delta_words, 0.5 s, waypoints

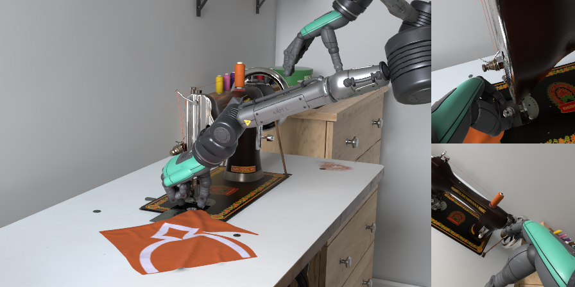R 212 157 1467, 0 100 0, -91 0 42, 96, tips 15 -12 123, 21 106 124, 4 106 125, -13 107 122, -28 104 102. L -43 382 1258, 13 91 40, 95 0 -31, 13, tips 16 -27 125, 15 -67 126, 7 -43 69, -10 -42 61, -22 -41 54. Camera 399, 0 21 98, 100 -1 0

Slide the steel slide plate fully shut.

R right 0 L left 42 up 9 near 62 tipaway 0 close 13t500489500i501513500m499500505r500501506l501502506
